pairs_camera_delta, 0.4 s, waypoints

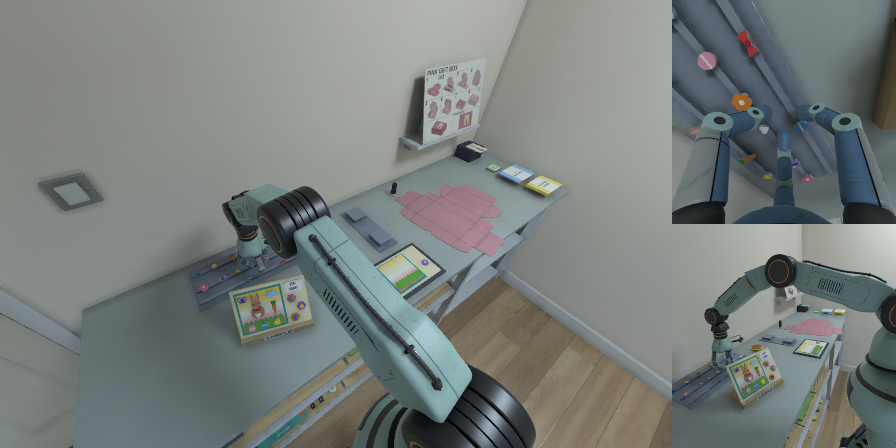R -276 145 886, 0 73 68, -44 61 -66, 31, tips 0 -24 146, 20 12 146, -20 12 146. Base. Camera 769, 0 -73 -68

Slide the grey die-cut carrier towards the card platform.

position x=+0 y=+25 z=+21 rotation rx=+0.5 ry=+0.3 rz=-0.4 grip=+1 thumb thumb_x=+0 thumb_y=+0 thumb_z=+0 index index_x=+0 index_y=+0 index_z=+0 middle middle_x=+0 middle_y=+0 middle_z=+0 | base forward=+0 left=+0 turn_left=+0.0
